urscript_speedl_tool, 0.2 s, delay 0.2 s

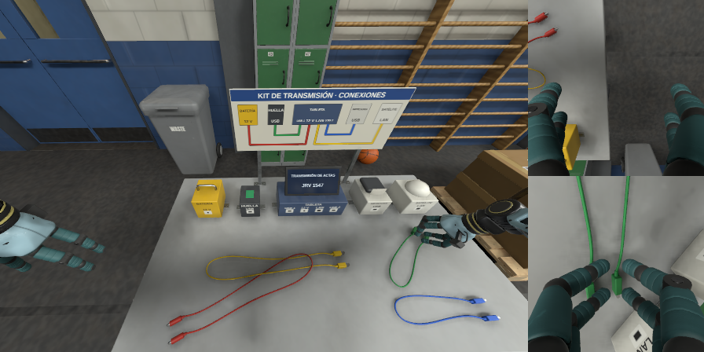R 577 594 309, -27 92 27, -65 -38 66, 12, tips 19 -14 131, 19 14 131, -19 14 131, -19 -14 131. L -431 387 148, 0 100 0, -100 0 -1, 112, tips 19 66 131, 19 -66 131, -19 -66 131, -19 66 131. Base. Camera 642, 0 70 72, 100 0 0

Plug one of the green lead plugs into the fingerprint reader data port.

speedl(in_tool([0.003, 0.011, 0.020, 0.00, 0.00, 0.00]), a=5) # right
rq_move(228) # right
set_thumb([0.000, 0.000, 0.000]) # right
set_index([0.000, 0.000, 0.000]) # right
set_middle([0.000, 0.000, 0.000]) # right
set_ring([0.000, 0.000, 0.000]) # right
speedl(in_tool([0.003, 0.002, 0.000, 0.00, 0.00, 0.00]), a=5) # left
rq_move(0) # left
set_thumb([0.000, 0.000, 0.000]) # left
set_index([0.000, 0.000, 0.000]) # left
set_middle([0.000, 0.000, 0.000]) # left
set_ring([0.000, 0.000, 0.000]) # left
set_base([0.000, 0.000, 0.00])
